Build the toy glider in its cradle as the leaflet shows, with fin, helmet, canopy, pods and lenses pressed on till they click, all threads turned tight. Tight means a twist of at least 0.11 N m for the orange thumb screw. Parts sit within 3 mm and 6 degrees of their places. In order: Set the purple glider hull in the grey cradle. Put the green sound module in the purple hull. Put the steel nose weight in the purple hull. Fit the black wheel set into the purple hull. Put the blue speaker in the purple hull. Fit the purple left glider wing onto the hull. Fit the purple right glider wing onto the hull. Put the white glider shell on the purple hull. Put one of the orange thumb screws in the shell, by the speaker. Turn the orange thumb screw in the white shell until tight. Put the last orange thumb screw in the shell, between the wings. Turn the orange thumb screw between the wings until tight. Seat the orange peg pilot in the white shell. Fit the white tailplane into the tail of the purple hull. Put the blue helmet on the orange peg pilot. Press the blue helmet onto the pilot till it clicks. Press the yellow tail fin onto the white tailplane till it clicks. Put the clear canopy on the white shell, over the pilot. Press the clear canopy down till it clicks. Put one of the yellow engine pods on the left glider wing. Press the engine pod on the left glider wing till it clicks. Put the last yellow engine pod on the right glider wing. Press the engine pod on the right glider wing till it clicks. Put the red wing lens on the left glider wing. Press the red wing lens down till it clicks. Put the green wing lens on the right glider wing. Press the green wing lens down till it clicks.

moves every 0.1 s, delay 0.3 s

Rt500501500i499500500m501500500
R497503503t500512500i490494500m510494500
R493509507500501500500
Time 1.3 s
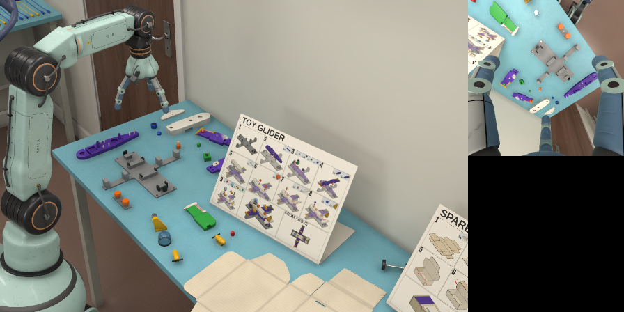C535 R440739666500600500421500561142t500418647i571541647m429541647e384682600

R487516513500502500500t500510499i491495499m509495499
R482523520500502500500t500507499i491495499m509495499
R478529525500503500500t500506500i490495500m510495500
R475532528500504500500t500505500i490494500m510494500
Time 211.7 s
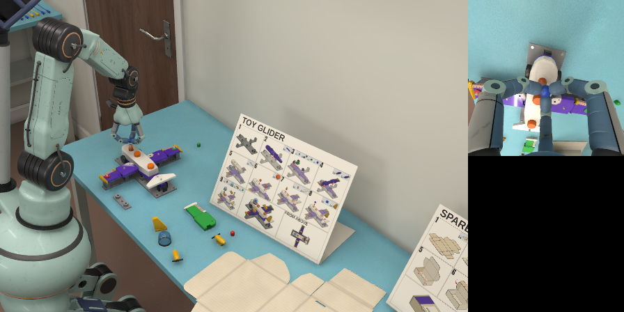C535 R419803704500600500594500535012t500485632i512507632m488507632e389683647

R501500500
R501501499
R501503499
R501504500
R500505500
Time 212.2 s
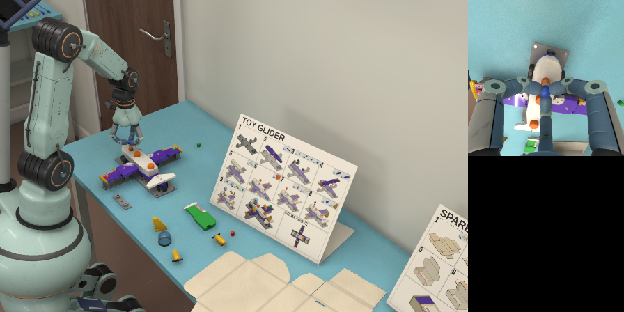C535 R419803703500600500594500535012t500485632i512507632m488507632e389683647

R500505500
hold
R501501499
R501500499
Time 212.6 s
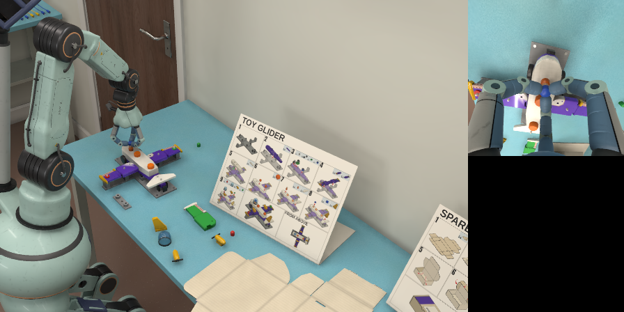C535 R419805703500600500594500535012t500485632i512507632m488507632e389683648

hold
hold
Rt500501500i498498499m502498499
Rt500500501i499500500m501500500
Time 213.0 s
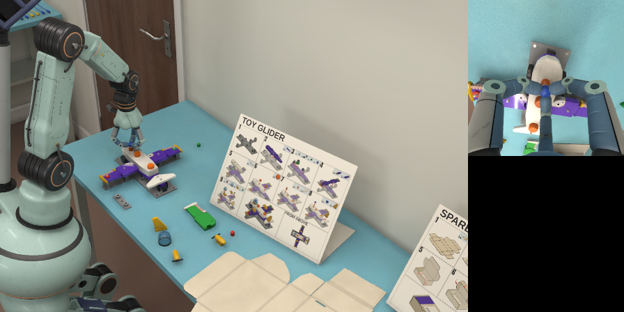C535 R419805703500600500594500535012t500485631i512507632m488507632e390683648

Rt500498500i502501500m498501500
Rt500496500i503502500m497502500
Rt500497499
Ri502502500m498501500
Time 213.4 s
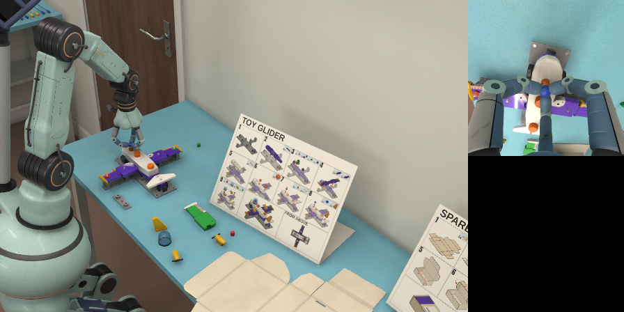C535 R419805703500600500594500535013t500485632i512506632m488506632e390683648

Rt500499500i502501500m498501500
hold
R500497500t500500501
R500493500i501501501m499501501
R500490500
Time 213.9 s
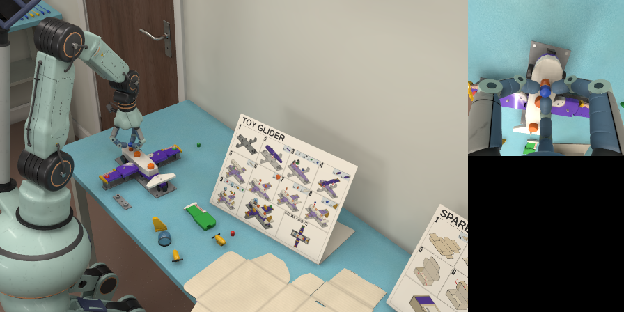C535 R419805703500600500594500535020t500481632i516509632m485509632e390683648

R499490500
R499493500
hold
R500499500
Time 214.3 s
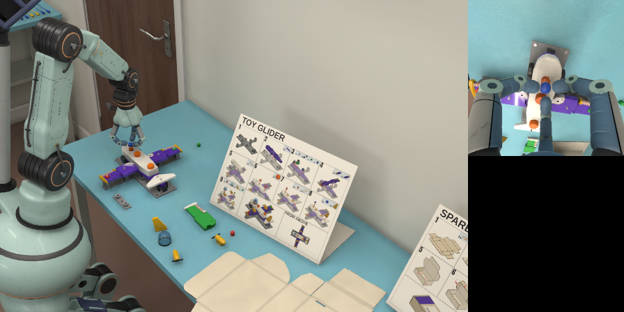C535 R419803703500600500594500535022t500481632i517510633m483509633e389683647

Rt500505500i495497500m505497500
hold
Rt500505500i495497500m505497500
Rt500504500i495497500m505497500
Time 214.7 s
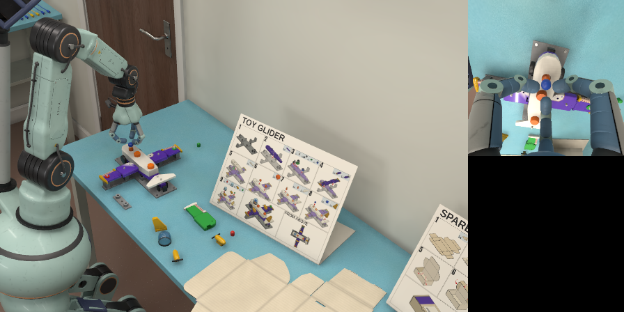C535 R419801703500600500594500535022t500481633i517510633m483510633e388682645

Rt500504500i495497500m505497500
Rt500504500i495497499m505497499
Rt500504500i495497499m505497499
Rt500505500i495497500m505497500
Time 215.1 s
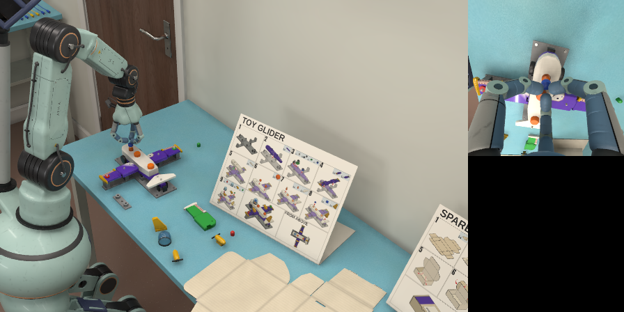C535 R419801703500600500594500535008t500488633i510506633m490506633e388682645

R500501500t500505500
R500505500t500502499i497498498m503499498
R500509500t500504497i495497496m505497496
R500510500i494497496m506497496
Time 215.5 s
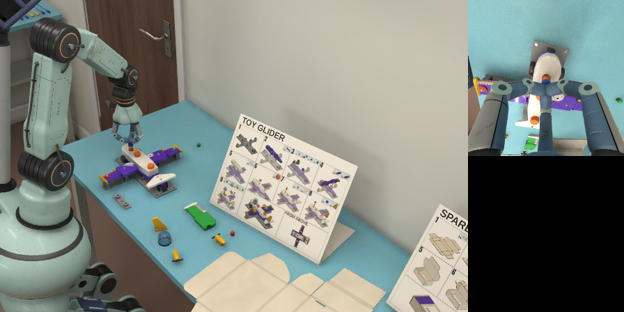C535 R419801703500600500594500535000t500491633i507504634m493503634e388682645

R500513500
R500515500
R499518499t500508496i488494493m512495493
R499518499t500517488i477488479m524488479
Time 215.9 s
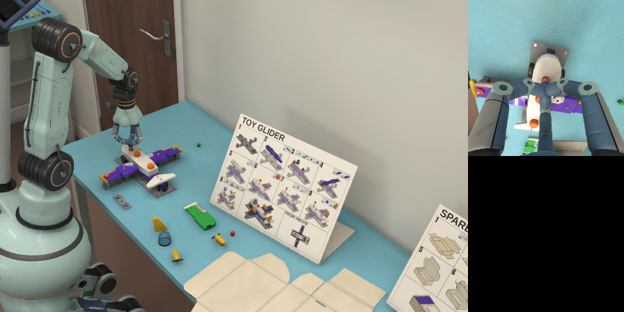C535 R419803703500600500594500535000t500493632i507503633m493503633e389682647

Rt500525479i469483464m532483464
Rt500525478i469482462m532482462
hold
R499515499
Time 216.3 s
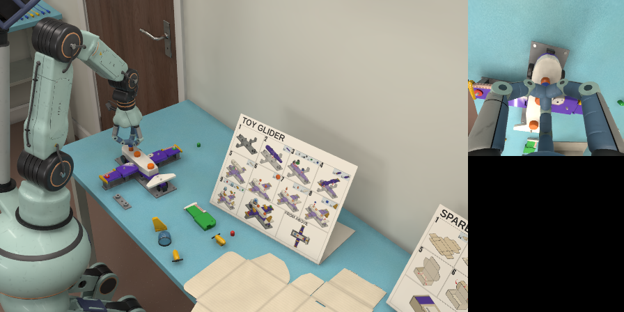C535 R419804703500600501594499535000t500494630i506503630m494503630e389683647

R499507499
R499498499i469482463
R500494499t500517485i476486474m525486474
R500489499t500503495i493496491m508496491
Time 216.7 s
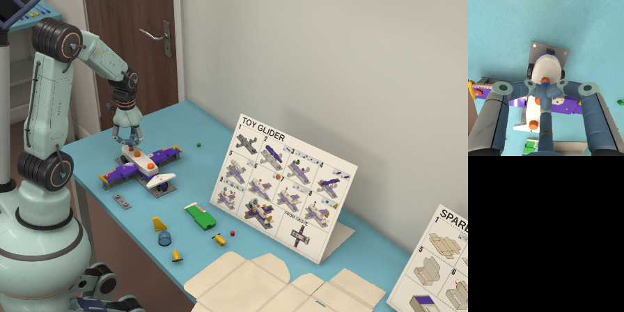C535 R419804703500600501594500535000t500494630i505503631m494503631e389683647

R500483499t500491500i507504499m493504499
R502480496t500490501i509505501m492506501
R506477484t500492502
R509478474m496503501
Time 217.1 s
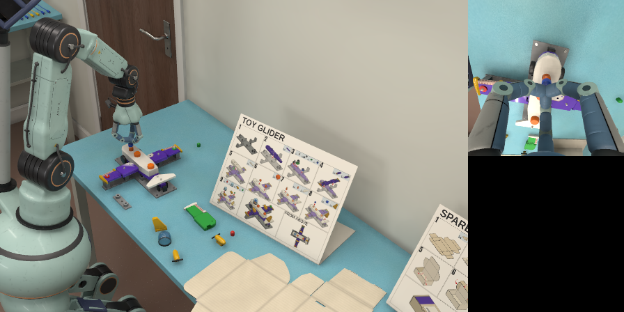C535 R419800703500600500594500535000t500493631i505503631m494503632e388682645

R509486474
R507496481m499500500
R504501490
hold
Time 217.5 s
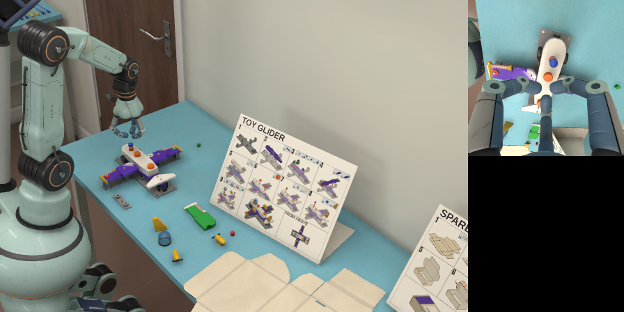C535 R422791695500600500594500535015t500484632i513507633m487508633e382680637

hold
hold
Rt500498502i502502502m498501502
Rt500484511i514509511m486508511
Rt500461517i535520517m465520517
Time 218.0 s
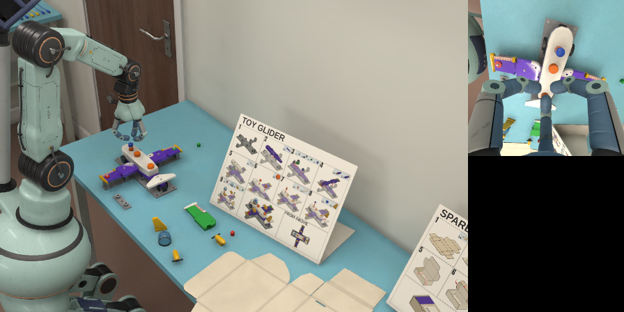C535 R423791691500600500594500535016t500484632i514508633m486508633e380680634

Rt500448512i545526512m455526512
Rt500453503i540523503m460523503
Rt500471497i526515497m474515497
hold
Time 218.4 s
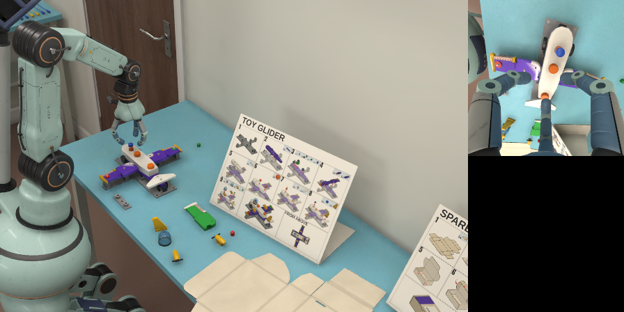C535 R423791691500600500594500535069t500456648i537521648m464521648e380680634

hold
Ri502501499m498501499
R501500498t500513500i491494500m510495500
R503501496i490494500m510494500
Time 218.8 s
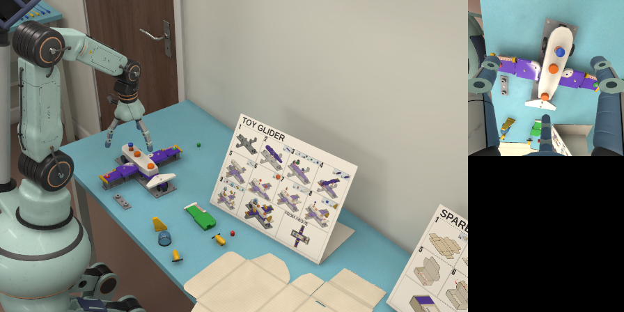C535 R423791691500600500594500535142t500418647i570540647m431540647e380680634

R505501494500499500500t500511499i491495499m509495499
R505501493t500506499i492496499m508495499
R505501492500498500500t500505500i491495500m509494500
R506502491t500505500i491494500m510494500
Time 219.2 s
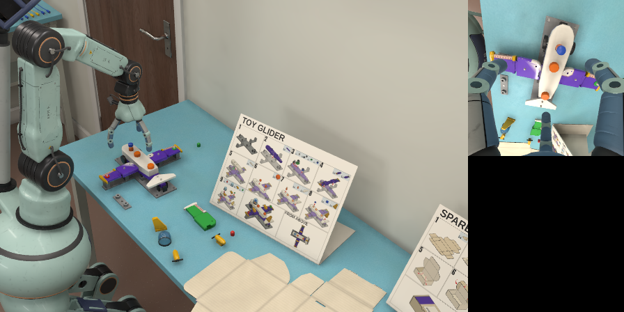C535 R424791690500600500594500535128t500428647i563536648m438536647e380680634

R508503489500498500500t500506500i490494500m511494500
R510503487500497500500t500507500i491495500m510494500
R510503485500497499500t500508500i490495500m510494500
R510503484500497499500t500508500i490494500m510494500
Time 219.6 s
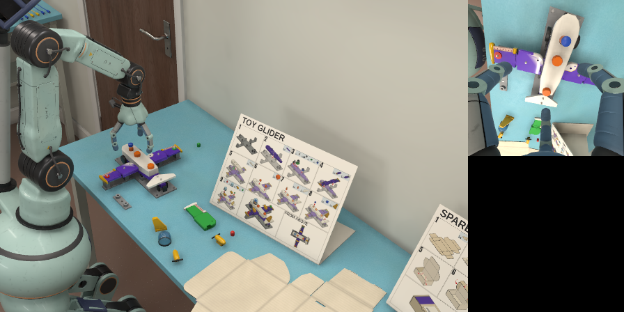C535 R427791686500600500593500537104t500437647i551529647m450529647e379680634

R511503483499497500500t500509500i490494500m510494500
R512504483499496500500t500509500i490494500m511494500
R511504483500496500500t500510500i489494500m511494500
R511504482500497500500t500512500i489494500m511494500
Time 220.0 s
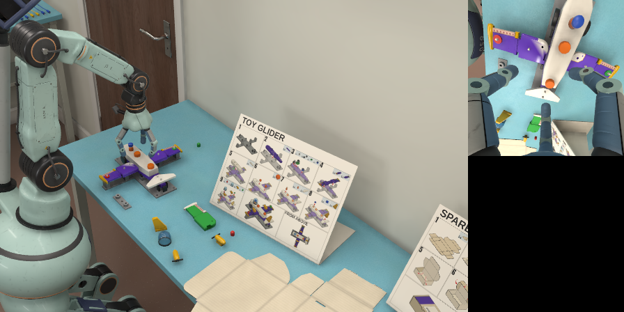C535 R431793680500600500591500542079t500447647i539523647m462522647e378680634

R512504481500497500500t500512500i489494500m511494500
R512504481499496500500t500512500i490494500m505497500
R511504481499496499500t500512500i494497500m505497500
R510504480500496499500t500512500i496498500
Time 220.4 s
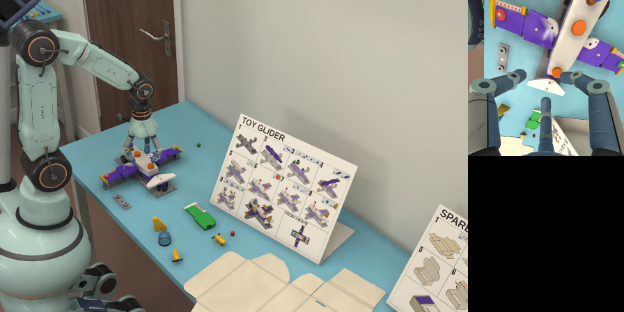C535 R435794673500600500589500546054t500458647i528516647m473515647e377680636

R509503479500496500500t500505498i491495496m509495497
R509503480499496500500t500517492i476486486m524486486
R509504480499497500500t500505499i495497498m506497498
R508504479500497500500t500512496i490494494m511494494
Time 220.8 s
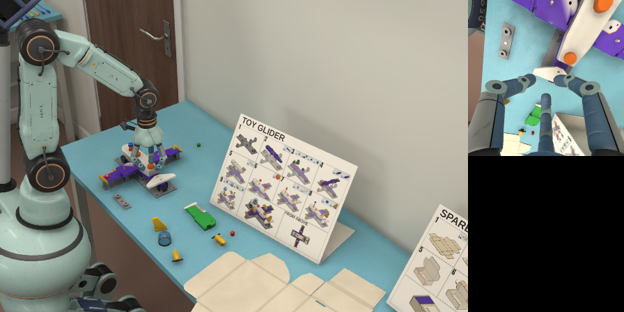C535 R441796663500600500585500552030t500475647i519511647m481511647e378680637

R507504479500496500500t500494504i512508506m488508506
R506504479499496499500
R505504479499496499500
R505504479500496500500
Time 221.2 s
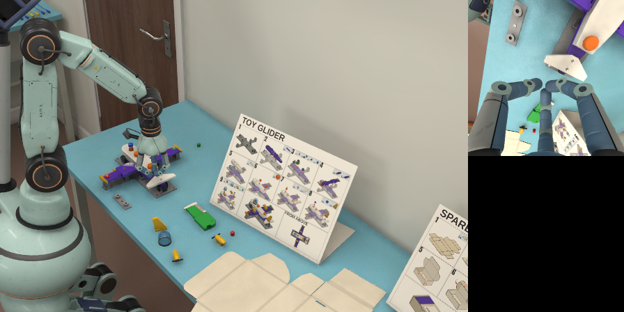C535 R444798655500600500583500556005t500485643i507504641m493504642e380680639

R505504478500497500500
R504504478499497500500
R503504478499496500500
R503504478500496500500
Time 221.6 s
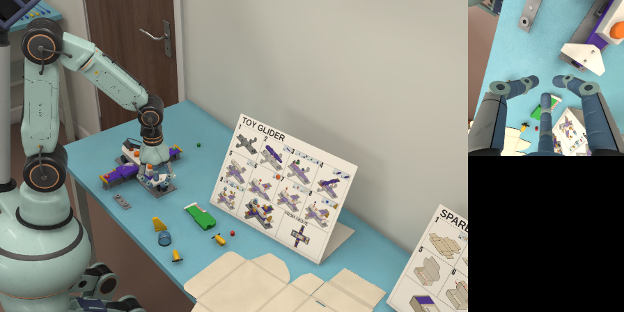C535 R447800645500600501579500561026t500479646i518510646m482510646e381680640

R503503478500496500500
R503503479499497500500
R502504480499497500500
R502504482499497500500
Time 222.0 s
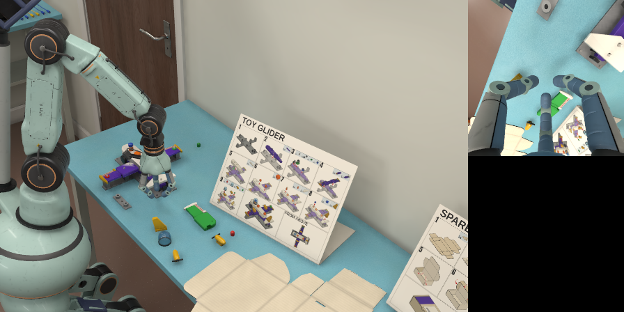C535 R448801635500600501575500566026t500479646i518511647m482511647e384681641

R502504482500497500500
R502505482500497500500
R501505484499497500500
R501504488
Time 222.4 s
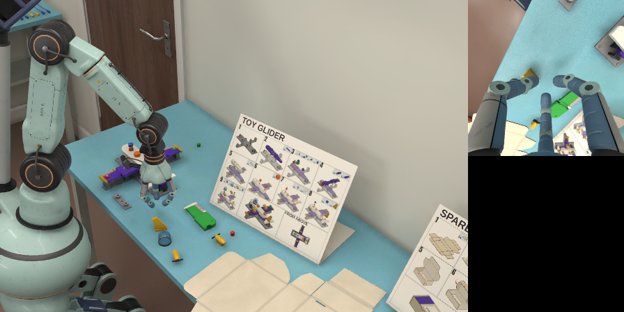C535 R449803626500600500572500569026t500479646i518511647m482511647e387681640

R501504491500499500500
R501504493500499500500
R501504494
R500504494500499500500
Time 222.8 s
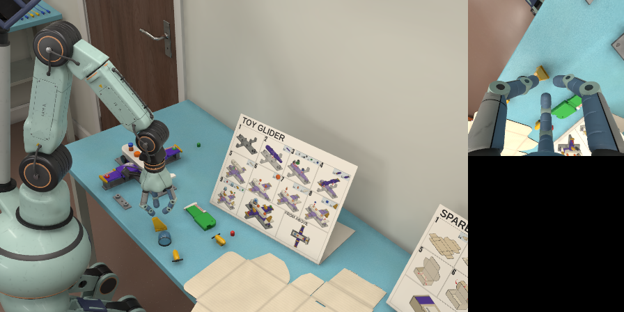C535 R450805620500600500570500572026t500479646i518511647m482511647e391682640

R500503496
hold
hold
R500500500
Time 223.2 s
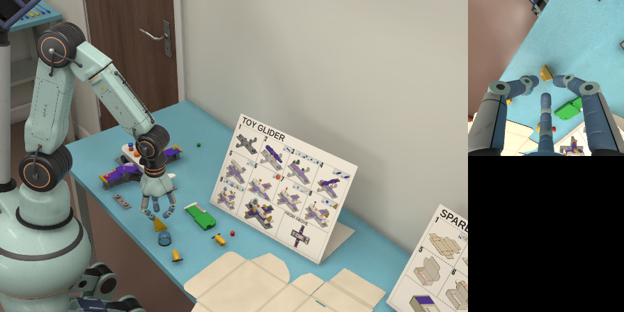C535 R450807617500600500568500573026t500479646i518511647m482511647e393682639

hold
R500504500
R501510500500499500500
R502516500
R501520500
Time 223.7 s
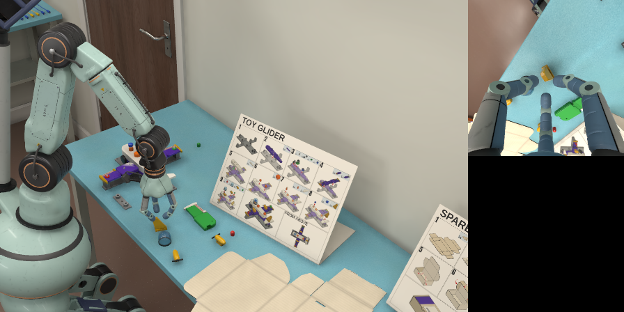C535 R450807617500600500568500573026t500479646i518511647m482511647e394682639

R500520500
R500518500
R500512500
hold
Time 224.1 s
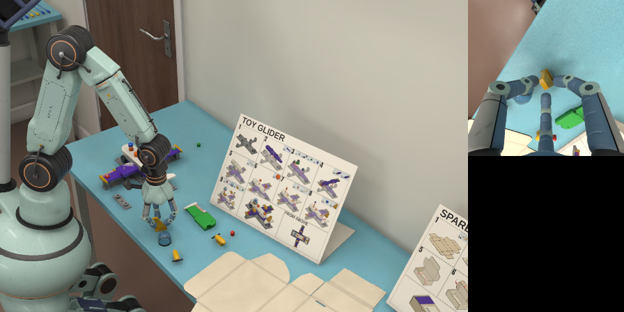C535 R451813617500600500568500573026t500479646i518511647m482511647e399684637

hold
Rt500504500i496498500m504498500
hold
Rt500504500i496497500m504497500
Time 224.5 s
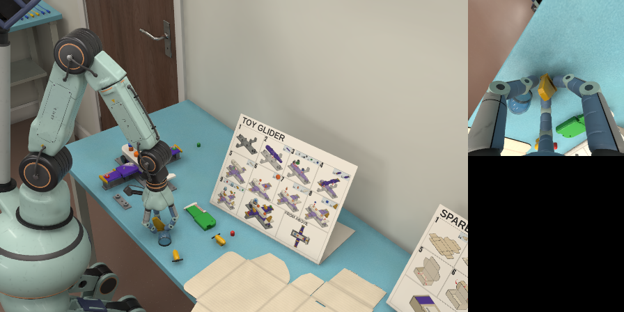C535 R451819617500600500568500573026t500479646i518511647m482511647e404686636

Rt500504500i496497500m504497500
Rt500504500i496497500m504497500
Rt500504500i495498500m505498500
Rt500505500i499500500m503499500
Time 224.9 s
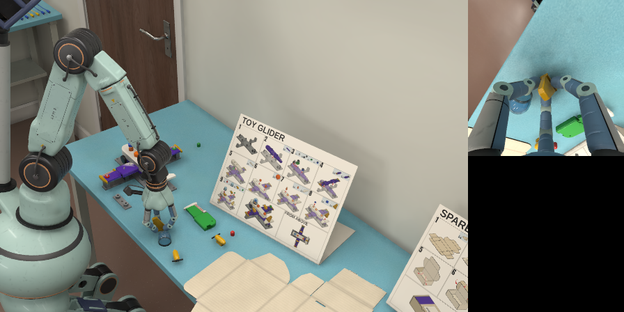C535 R451818617500600500568500573019t500483646i515509647m485509647e404686636

Rt500505500m501500499
Rt500505500
Rt500503498i492495496m507497497
Rt500506496i486491493m512494494
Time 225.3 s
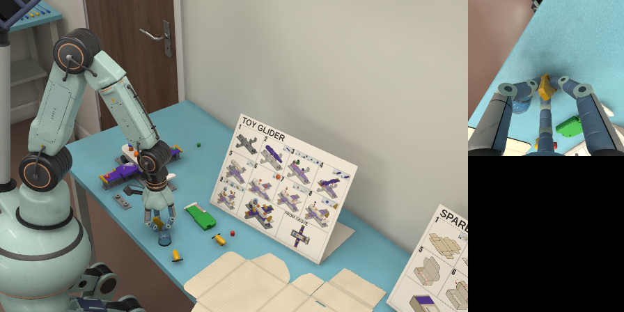C535 R451818617500600500568500573012t500487647i513508648m488506648e404686636

Rt500509494i482489489m516492491
Ri483490490m515494492
Ri484492491m515497492
Ri485491491m512501495
